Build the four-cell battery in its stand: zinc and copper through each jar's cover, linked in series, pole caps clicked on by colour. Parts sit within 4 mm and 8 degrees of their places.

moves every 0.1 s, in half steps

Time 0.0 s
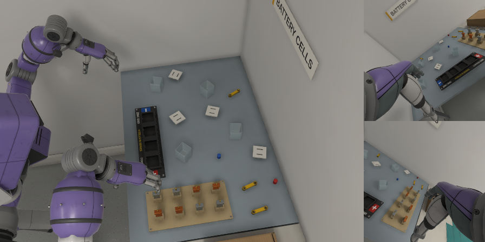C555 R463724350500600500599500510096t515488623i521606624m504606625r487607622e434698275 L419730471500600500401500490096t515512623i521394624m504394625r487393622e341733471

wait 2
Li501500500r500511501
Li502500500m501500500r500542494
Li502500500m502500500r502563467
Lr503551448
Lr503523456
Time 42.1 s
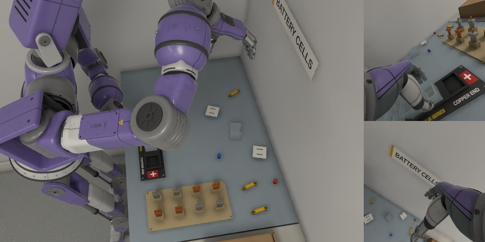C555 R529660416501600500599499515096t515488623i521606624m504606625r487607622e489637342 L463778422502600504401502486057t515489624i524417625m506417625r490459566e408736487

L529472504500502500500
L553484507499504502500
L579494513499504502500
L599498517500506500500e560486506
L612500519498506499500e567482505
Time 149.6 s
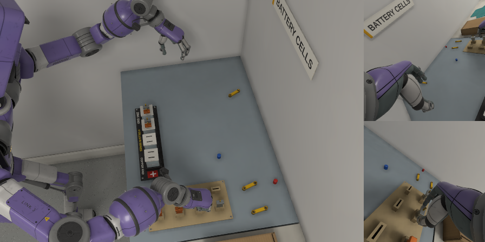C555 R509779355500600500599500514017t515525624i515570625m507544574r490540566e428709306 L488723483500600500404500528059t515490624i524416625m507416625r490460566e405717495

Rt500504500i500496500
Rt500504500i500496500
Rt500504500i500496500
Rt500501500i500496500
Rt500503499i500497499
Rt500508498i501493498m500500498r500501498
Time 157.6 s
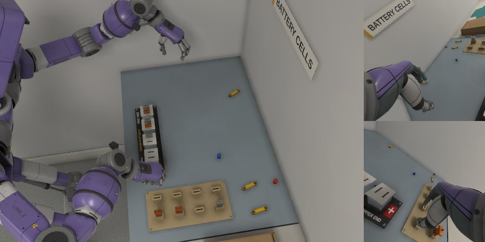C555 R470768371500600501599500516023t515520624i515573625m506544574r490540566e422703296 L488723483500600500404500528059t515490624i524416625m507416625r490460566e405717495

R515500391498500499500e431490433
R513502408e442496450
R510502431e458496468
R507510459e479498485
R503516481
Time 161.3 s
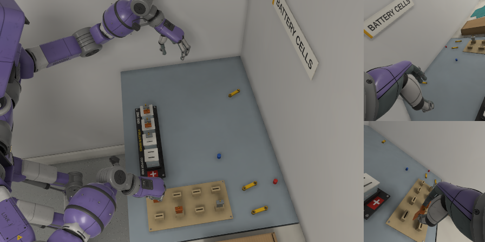C555 R471767362500600500599500515011t515529624i516565625m506544565r490541557e415701289 L488723483500600500404500528059t515490624i524416625m507416625r490460566e405717495

R484474611e570490569
R482474614502500501500m500501498r500501499
R483474613
R484472615
R483474613
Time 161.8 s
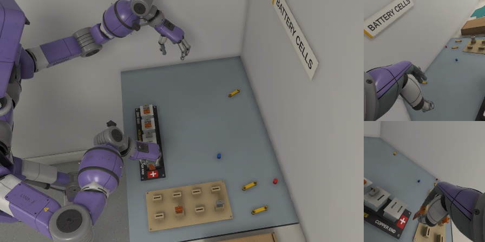C555 R467760391500600501599500515011t515529624i516565625m506545562r490542556e432700310 L488723483500600500404500528059t515490624i524416625m507416625r490460566e405717495

R483474613503500499500
R484474611
R485476605
R488482581
R490490555
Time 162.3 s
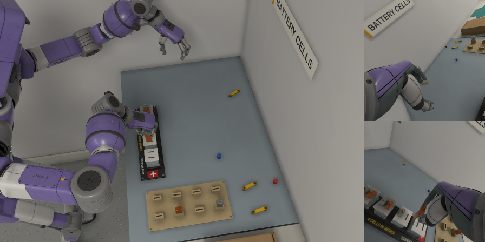C555 R463755416500600502599499515011t515529624i516565625m506545562r490542556e441699334 L488724483500600500404500528059t515490624i524416625m507416625r490460566e405717495

R495504531
R498516513502498501500
R500516504
hold
hold
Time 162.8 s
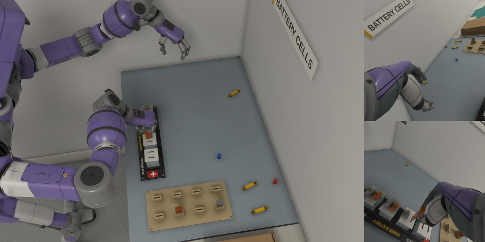C555 R463757419500600503599500515011t515529624i516565625m506545562r490542556e441700339 L488723483500600500404500528059t515490624i524416625m507416625r490460566e405717495

hold
R501502498501502498500
R501506498
R500510500
R500512500
R500512500
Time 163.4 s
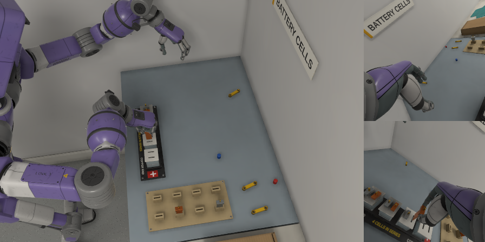C555 R463758419501600503599499515011t515529624i516565625m506545562r490542556e441701339 L488723483500600500404500528059t515490624i524416625m507416625r490460566e405717495

R500512500
R500512500
R498512499
R500510500
R500508500
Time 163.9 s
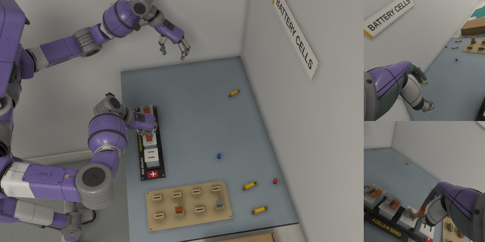C555 R463761419501600503599499515011t515529624i516565625m506545562r490542556e441703339 L488723483500600500404500528059t515490624i524416625m507416625r490460566e405717495

R500506500
R500506500
R500508500
R500508500
hold
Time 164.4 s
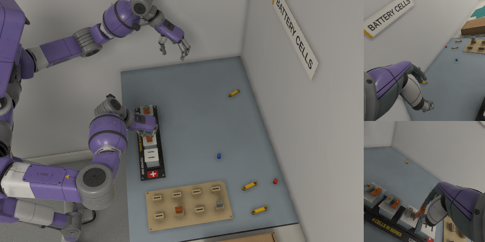C555 R463763419501600503599499515011t515529624i516565625m506545562r490542556e441704339 L488723483500600500404500528059t515490624i524416625m507416625r490460566e405717495

hold
hold
R500518500
R500536500
R500548500
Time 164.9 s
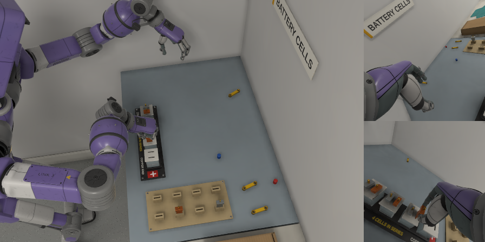C555 R463768419500600503599499515011t515529624i516565625m506545562r490542556e441706339 L488723483500600500404500528059t515490624i524416625m507416625r490460566e405717495

R502544501
R500536500
R500522500t501508498i501491498r500501500
R500510500t500503499i500497499r500501500
Rt500499500i500501500r500499500
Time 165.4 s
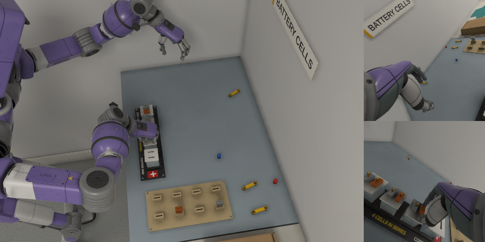C555 R463774419501600503599499515011t515529624i516565625m506545562r490543556e440710340 L488723483500600500404500528059t515490624i524416625m507416625r490460566e405717495

Rt500499500i500502500r500499500
Rt500498500i500502500
Rt500497500i500503500
Rt500496500
Ri500503500
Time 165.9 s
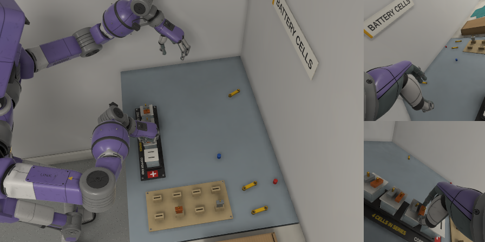C555 R463775419501600503599499515015t515526623i516568625m506545562r490542556e440710340 L488723483500600500404500528059t515490624i524416625m507416625r490460566e405717495

R500500500t500496501
R500486500i500503501
R501470498
R505466494i500500501m500499504r500499503
R514476485t501501500i500499500m500498507r500499505e500476487
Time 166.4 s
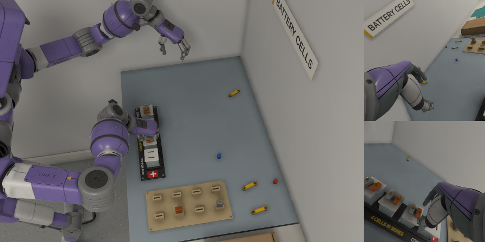C555 R464770419501600503599499515020t515523625i516571626m506544564r490541557e441708339 L488723483500600500404500528059t515490624i524416625m507416625r490460566e405717495

R532488467t500501500m500499509r500500507
R549496451i499500499r500499506
R567500433m500501505r500499505
R579498424498500499500t500498500i499502500m500500502
R581498420t500497500i500503500m500500502
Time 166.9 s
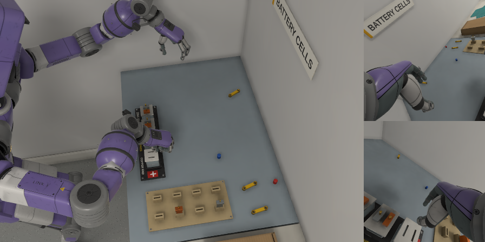C555 R479768404501600502599499515020t515523624i515572625m506543573r490540565e439704328 L488723483500600500404500528059t515490624i524416625m507416625r490460566e405717495

R585500417
R583500416
R582500418497500501500
R585500417
R583500421
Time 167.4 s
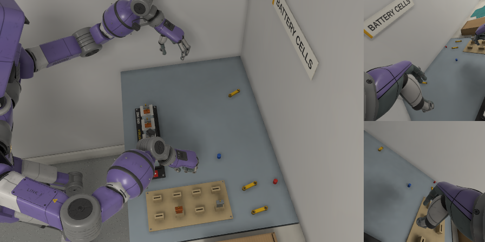C555 R500768383500600501599500515023t515521625i515573625m506543574r490540566e435703318 L488723483500600500404500528059t515490624i524416625m507416625r490460566e405717495

R585498417
R582500418
R581500420
R576500424498500499500
R566500437
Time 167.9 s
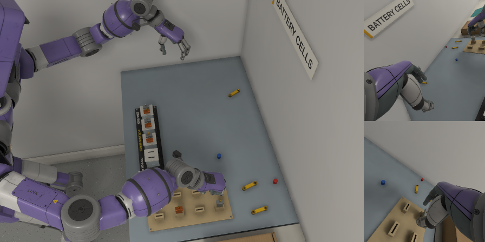C555 R521768362500600501599500515023t515521625i515573625m506543574r490540566e435704318 L488723483500600500404500528059t515490624i524416625m507416625r490460566e405717495

R548502455
R530510472
R514516485
R504514496
hold
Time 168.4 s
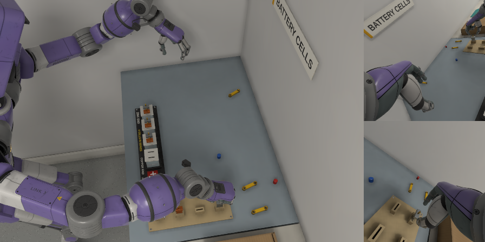C555 R527771357500600500599500515023t515521625i515573625m506543574r490540566e437707322 L488723483500600500404500528059t515490624i524416625m507416625r490460566e405717495

hold
hold
R500518500
R500536500
R500544500
R502532501
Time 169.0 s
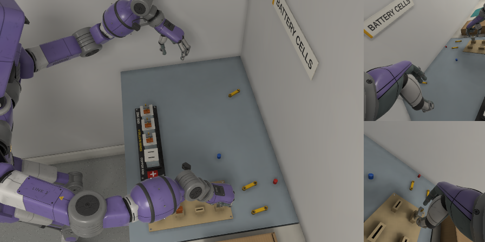C555 R527776357500600500599500515023t515521625i515573625m506543574r490540566e437710323 L488723483500600500404500528059t515490624i524416625m507416625r490460566e405717495

R500518500
R500506500
hold
Rt500504500i500498500
Rt500506500i500495500
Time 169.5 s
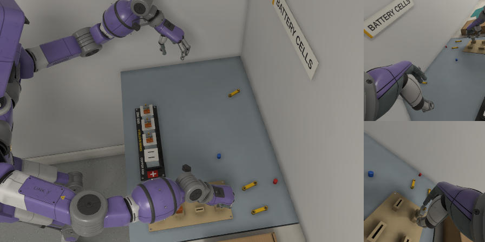C555 R527779357500600500599500515021t515522625i515572625m506543574r490540566e437711324 L488723483500600500404500528059t515490624i524416625m507416625r490460566e405717495

Rt500506500
Rt500505500i500495500
Rt500505500i500495500
Rt500504500i500495500
Rt500500499i500499500
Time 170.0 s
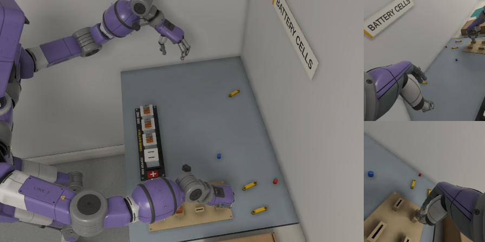C555 R527779357500600500599500515012t515528625i515567626m506543574r490540566e437711324 L488723483500600500404500528059t515490624i524416625m507416625r490460566e405717495

Rt501505499i501495499
Rt501509497i501491497m500500497r500500497
Rt501513497i501488497
R500496500m500500497r500500497
R500480500m500500497r500500497
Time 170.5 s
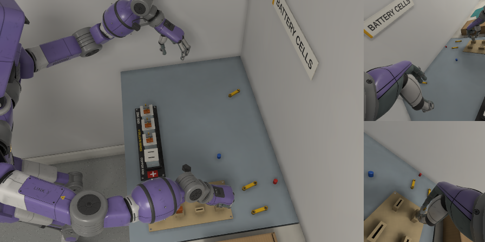C555 R527778357500600500599500515010t515530624i515566625m507543571r490540562e437711324 L488723483500600500404500528059t515490624i524416625m507416625r490460566e405717495

R500462500m500500497
R496454503i502488497m500500497r500500497
R492460507
R478472518m500500497r500501497
R462480530
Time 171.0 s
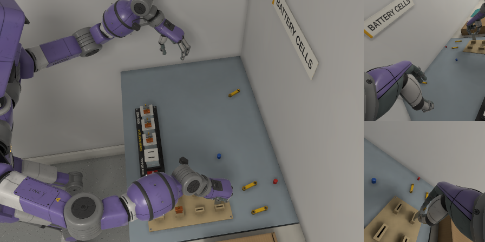C555 R524769360500600500599500515010t515530624i515566625m507544566r490541558e436706320 L488723483500600500404500528059t515490624i524416625m507416625r490460566e405717495

R439482550m500500497r500501498e490472470
R424478562
R416478567502502501500m500501498r500501499
R415478571
R412478572
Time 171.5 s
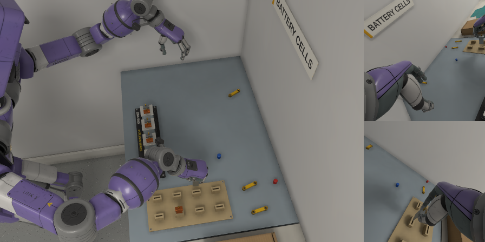C555 R506764374501600501599499514011t515530624i515566625m507544564r490542556e434700313 L488723483500600500404500528059t515490624i524416625m507416625r490460566e405717495

R411476574502500501500
R412478572
R415478571
R415478571502500501500
R414478573
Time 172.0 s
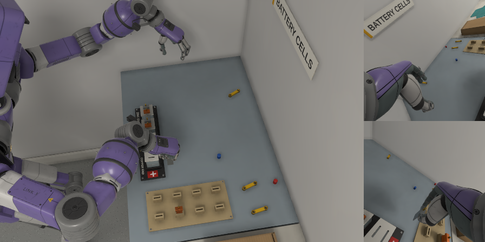C555 R484758392501600502599499513011t515530624i515566625m507545563r490542556e435697316 L488723483500600500404500528059t515490624i524416625m507416625r490460566e405717495

R416480569501500503500
R422480566501500503500e518484545
R439484550
R458494535
R477506520502500501500
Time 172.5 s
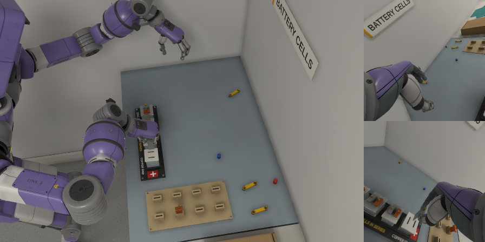C555 R465754407500600503599499513011t515530624i515566625m507545563r490542556e439695326 L488723483500600500404500528059t515490624i524416625m507416625r490460566e405717495

R488516510
R497514501
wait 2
R500500500
hold
R500504500501498498500
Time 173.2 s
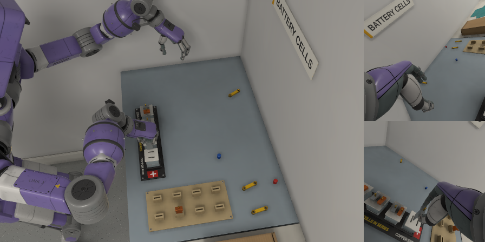C555 R464757408500600504599499513011t515530624i515566625m507545563r490542556e439696327 L488723483500600500404500528059t515490624i524416625m507416625r490460566e405717495

R499510502
R498512499501498498500
R498512499
R500512500
R500512500
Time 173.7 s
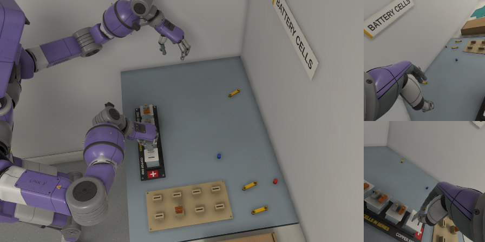C555 R464760408501600504599498515011t515530624i515566625m507545563r490542556e439698327 L488723483500600500404500528059t515490624i524416625m507416625r490460566e405717495

R500512500
R500510500
R500510500
R500508500
R500508500
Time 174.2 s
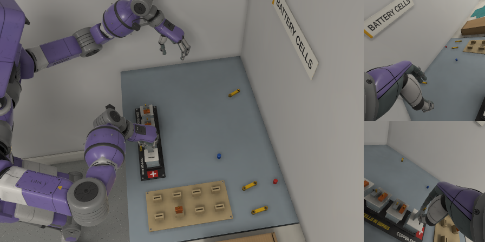C555 R464762408501600504599498514011t515530624i515566625m507545563r490542556e439700327 L488723483500600500404500528059t515490624i524416625m507416625r490460566e405717495

R500506500
R500506500
R500506500
hold
hold
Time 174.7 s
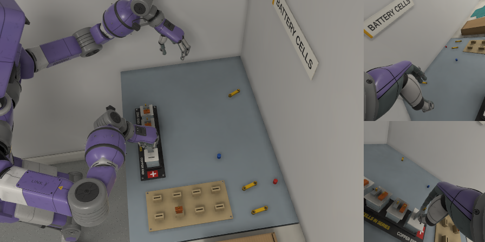C555 R464764408501600504599498514011t515530624i515566625m507545563r490542556e439701327 L488723483500600500404500528059t515490624i524416625m507416625r490460566e405717495

hold
R500516500
R500536500
R500548500
R500546500
R500534500
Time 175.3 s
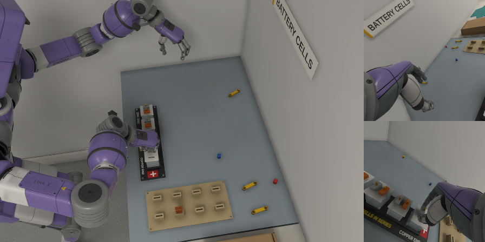C555 R464772408501600504599498514011t515530624i515566625m507545563r490542556e439706328 L488723483500600500404500528059t515490624i524416625m507416625r490460566e405717495

R500522500t500508498i501491498r500501500
R500510500t500503499i500497499
Rt500499500i500501500r500499500
Rt500499500i500501500r500499500
Rt500498500i500501500
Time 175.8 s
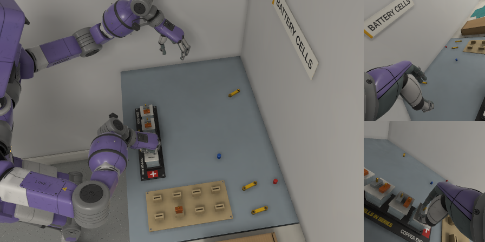C555 R464774408501600504599498515012t515529624i515567626m507545563r490542556e439707328 L488723483500600500404500528059t515490624i524416625m507416625r490460566e405717495

Rt500497500i500502500
Rt500495500i500504500
Rt501495501
Rt501495501i501504500
Rt501495501
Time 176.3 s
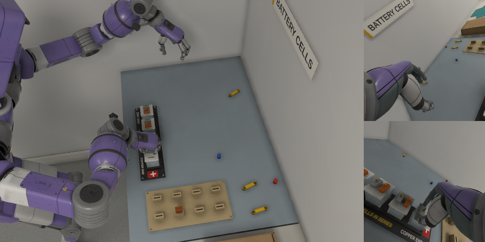C555 R465774408501600504599498515018t515525624i515571626m507545563r490542556e439707328 L488723483500600500404500528059t515490624i524416625m507416625r490460566e405717495

R498502499i500499500
R498488499t501496500
R501472498
R504466493t500499500m500499503r500499503
R506474483t499502500m500500506r500499505
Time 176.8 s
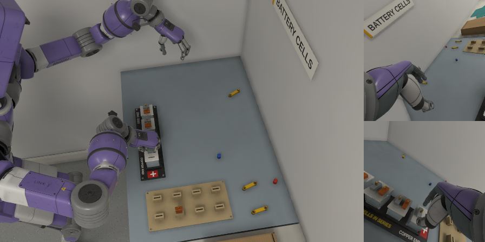C555 R465770407501600504599498514022t516521624i515571626m507544564r490542557e439705327 L488723483500600500404500528059t515490624i524416625m507416625r490460566e405717495

R518486464m500500506r500498506
R529496443497500501500m499500506r500499506
R538500421t500501500m499499505
R543500407t500497500i500503500r500500503e467484427
R547500398497500501500m500500502
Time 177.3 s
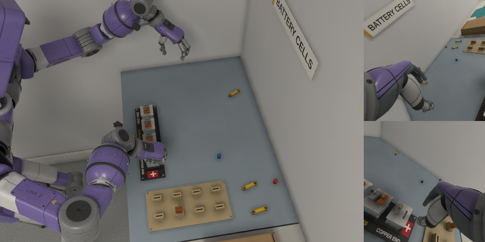C555 R471768394501600503599499514019t515523624i515571626m506543572r490540565e434702314 L488723483500600500404500528059t515490624i524416625m507416625r490460566e405717495

R550500397
R549500399
R550498397498500499500m500500501
R548500397
R543500405497500501500
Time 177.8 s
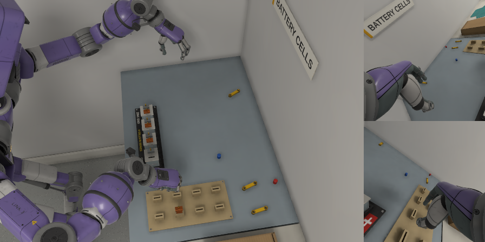C555 R485768365501600501599499515023t515520624i515574626m506543574r490540566e423700298 L488723483500600500404500528059t515490624i524416625m507416625r490460566e405717495

R537502422
R528502445e484492483
R517510466
R508514484498500499500
R500514496
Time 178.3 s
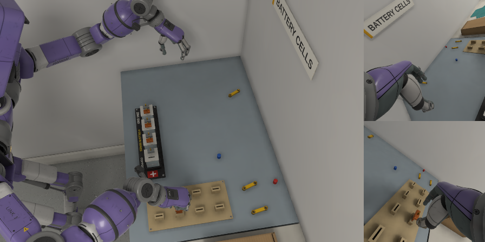C555 R491770352500600500599500515024t515520624i515574626m506543574r490540566e420699294 L488723483500600500404500528059t515490624i524416625m507416625r490460566e405717495

R500506500
hold
hold
R502518501500502500500
R501536503
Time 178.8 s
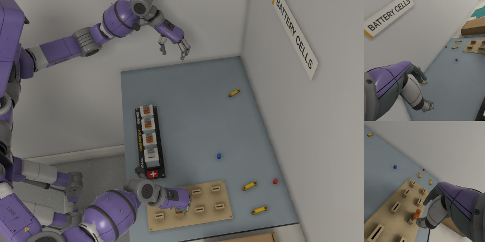C555 R491772352500600500599500514024t515520624i515574626m506543574r490540566e420700294 L488723483500600500404500528059t515490624i524416625m507416625r490460566e405717495

R500542500
R500532500
R498518499
hold
hold
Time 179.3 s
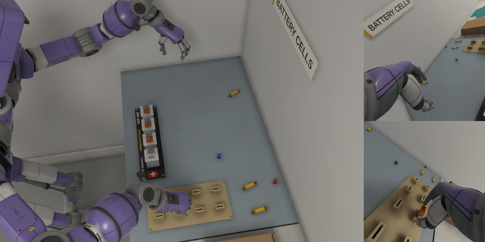C555 R491779352500600500599500514024t515520624i515574626m506543574r490540566e421703295 L488723483500600500404500528059t515490624i524416625m507416625r490460566e405717495

Rt500503500i500497500
Rt500505500i500494500
Rt500505500
Rt500504500i500494500
Rt500504500i500494500
Rt500504500i500494500
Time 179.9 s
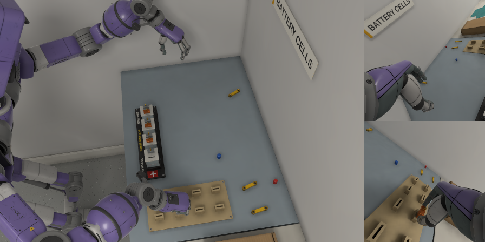C555 R491779352500600500599500514014t515526624i515566626m506543574r490540566e421703295 L488723483500600500404500528059t515490624i524416625m507416625r490460566e405717495

Rt500504500i500498500
Rt500502500i500495499
Rt501506498i501491497m500500498r500501499
Rt501510497i502486496m500500497r500500497
R500498500t501512497m500500497
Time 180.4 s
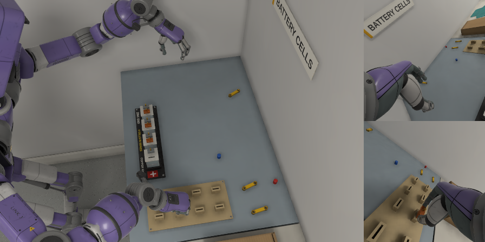C555 R491779352500600500599500514012t515527624i515564626m506543573r490540565e421703295 L488723483500600500404500528059t515490624i524416625m507416625r490460566e405717495

R500480500t501513497m500500497r500500497
R500462500m500500497r500500497
R498454504m500500497
R495458509i502487496m500500497r500500497
R487466525
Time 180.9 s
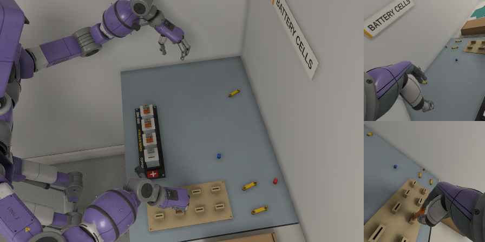C555 R491771353500600500599500514011t515528624i516564626m506544568r490540560e420700294 L488723483500600500404500528059t515490624i524416625m507416625r490460566e405717495

R477474545502500501500m500500497r500501497
R464474571e520486522
R456470587m500500497r500501498e528484530
R451468596e534486540
R450468598502500501500e536488545
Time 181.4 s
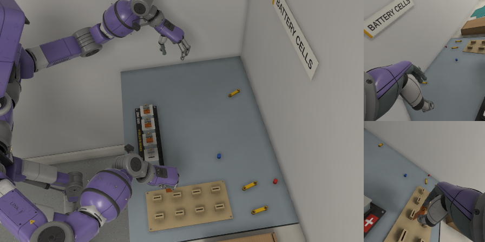C555 R482764370500600501599500514011t515528624i516563626m506544564r490541557e425697300 L488723483500600500404500528059t515490624i524416625m507416625r490460566e405717495

R450468598m500501499r500502499e539488556
R450470598503500499500e540488563
R451470596e538486566
R454472586502500501500
R465476570
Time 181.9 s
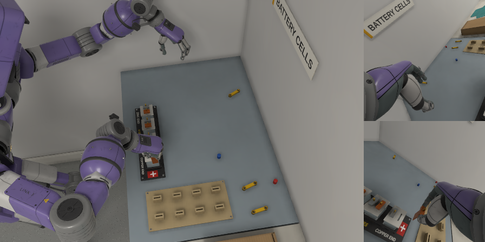C555 R470756392501600502599499514012t515528624i516563626m506545563r490543556e435694316 L488723483500600500404500528059t515490624i524416625m507416625r490460566e405717495

R476488548
R486504527
R494514512
R498514504
hold
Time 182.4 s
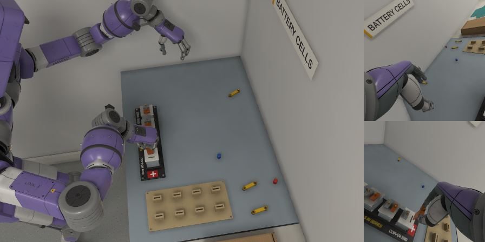C555 R465756402500600503599499514012t515528624i516563626m506545563r490543556e437694322 L488723483500600500404500528059t515490624i524416625m507416625r490460566e405717495

hold
hold
R502502501499502502500
R504506502500502504500
R504510502499502506500
R502512501
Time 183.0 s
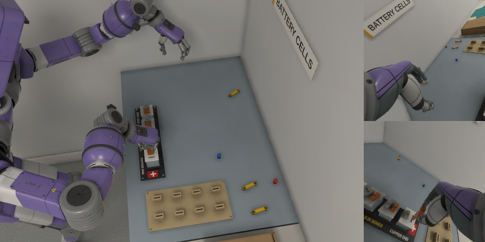C555 R466757402498600503599501513012t515528624i516563626m506545563r490543556e437695323 L488723483500600500404500528059t515490624i524416625m507416625r490460566e405717495

R500512500
R501512498
R501512498
R500512500
R500512500
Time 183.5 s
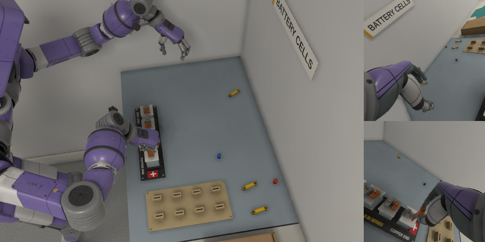C555 R466761402497600502599503512012t515528624i516563626m506545563r490543556e438697323 L488723483500600500404500528059t515490624i524416625m507416625r490460566e405717495

R500510500
R500506500
R500506500
R500506500
R500508500
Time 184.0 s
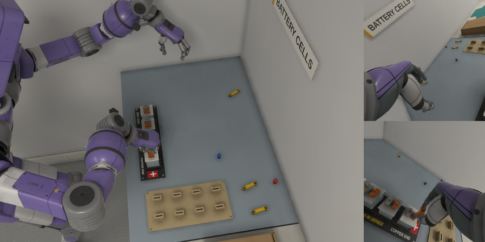C555 R466763402497600502599503512012t515528624i516563626m506545563r490543556e438698323 L488723483500600500404500528059t515490624i524416625m507416625r490460566e405717495

R500506500
hold
hold
R500518500t502513497i501488497m500501499 L500500504500502500500t500498500i500502500m500502500
R500536500 L502502510500504500500t500492500i500507500m500507500
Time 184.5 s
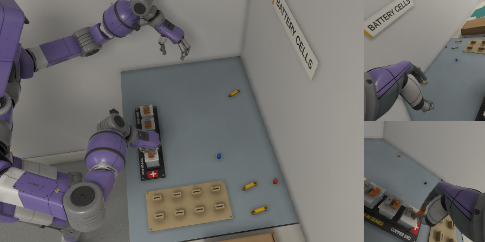C555 R466765402497600502599502512012t515528624i516564626m506545563r490543556e438699323 L488723484500600500404500529058t515490624i524417625m507417625r490460566e405717495

R500548500 L504520522500510500500t500488500i500512500m500512500
R500544500 L504544531500514500500t500489500i500512500m500512500
R500536500 L499576542500520500500t500490500i500511500m500510500
R500522500t501509497i502490497 L493594548500526500500t500497500i500505500
R500510500t500503499i500497499 L482606549500528500500t500497500i500503500m500503500
